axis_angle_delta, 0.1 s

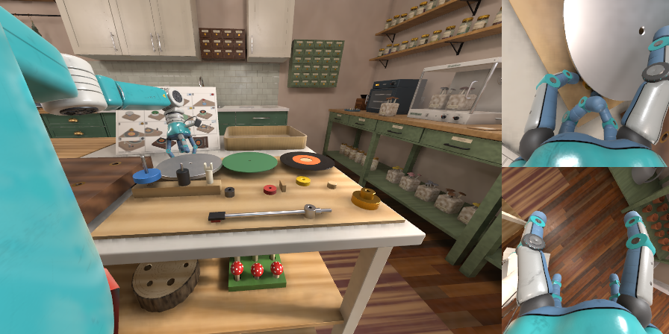R 437 -390 215, 47 -12 -87, -47 -87 -14, 126, tips 0 -73 123, 72 0 123, 0 72 123, -72 0 123. L 353 639 21, -9 -42 -90, -19 -88 43, 66, tips 0 96 108, 22 0 123, 0 17 79, -21 0 123. Base. Head 47 23. Camera 140 67 229, 63 67 -39, 73 -69 0

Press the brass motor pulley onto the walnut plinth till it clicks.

right position: 0.0 0.0 0.0; index: 0.0 0.0 0.0; middle: 0.0 0.0 0.0; ring: 0.0 0.0 0.0
left position: -0.1 -0.5 -0.1; rotation: -0.91 0.30 0.30 0.1; gripper: 6.9; thumb: 0.0 0.3 -0.2; index: -0.1 0.0 0.0; middle: 0.0 0.0 0.0; ring: -0.2 0.0 0.1
base: 0.0 0.0 0.0
head: -0.2 0.0
